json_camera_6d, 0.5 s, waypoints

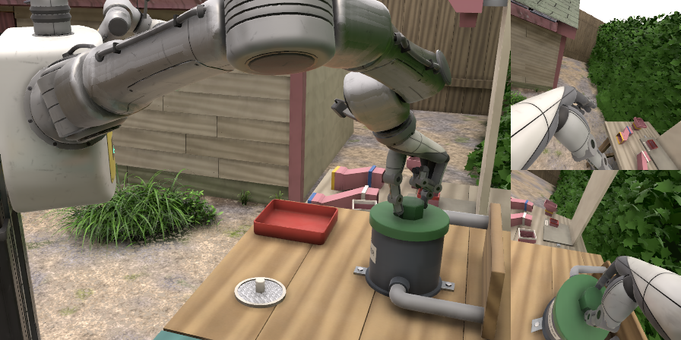R 261 56 962, 1 94 34, 88 -17 45, 25, tips 14 22 134, 16 78 135, 7 49 68, -11 46 60. L -167 -332 1610, 76 64 -11, -34 25 -91, 104, tips 9 10 133, 25 -112 135, 7 -113 135, -11 -113 131. Base. Camera 535, -1 -94 -35
{"right": {"position": [0.261, 0.056, 0.962], "rotation": [-0.479, -0.296, 0.827, 0.878, -0.170, 0.448], "gripper": 0.025, "thumb": [0.014, 0.022, 0.134], "index": [0.016, 0.078, 0.135], "middle": [0.007, 0.049, 0.068], "ring": [-0.011, 0.046, 0.060]}, "left": {"position": [-0.167, -0.332, 1.610], "rotation": [0.555, -0.723, -0.411, -0.341, 0.253, -0.905], "gripper": 0.104, "thumb": [0.009, 0.010, 0.133], "index": [0.025, -0.112, 0.135], "middle": [0.007, -0.113, 0.135], "ring": [-0.011, -0.113, 0.131]}, "base": [0.000, 0.000, 0.000]}

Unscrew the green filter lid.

{"right": {"position": [0.261, 0.056, 0.963], "rotation": [-0.230, -0.336, 0.913, 0.973, -0.083, 0.214], "gripper": 0.028, "thumb": [0.014, 0.021, 0.134], "index": [0.015, 0.080, 0.136], "middle": [0.007, 0.048, 0.069], "ring": [-0.011, 0.046, 0.060]}, "left": {"position": [-0.167, -0.332, 1.610], "rotation": [0.555, -0.723, -0.410, -0.341, 0.252, -0.906], "gripper": 0.104, "thumb": [0.009, 0.010, 0.133], "index": [0.025, -0.112, 0.135], "middle": [0.007, -0.113, 0.135], "ring": [-0.011, -0.113, 0.131]}, "base": [0.000, 0.000, 0.000]}
